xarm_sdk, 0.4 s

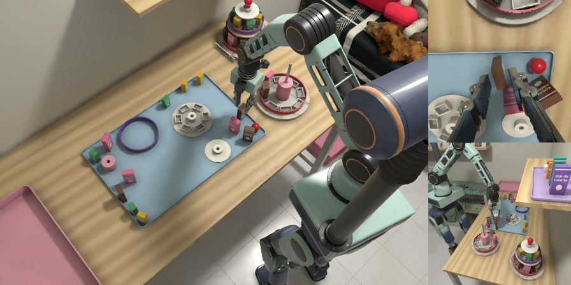R 506 90 102, 0 1 -100, -87 -49 0, 32. Base. Camera -231 583 1374, 44 -22 -87, -43 -90 2
arm.set_servo_cartesian([506.1, 89.6, 102.3, -179.9, 0.4, -60.8])
arm.set_gripper_position(196)
base.move(0.0, 0.0, 0.0)

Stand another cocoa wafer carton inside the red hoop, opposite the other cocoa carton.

arm.set_servo_cartesian([506.8, 89.9, 83.5, -179.9, 0.3, -60.8])
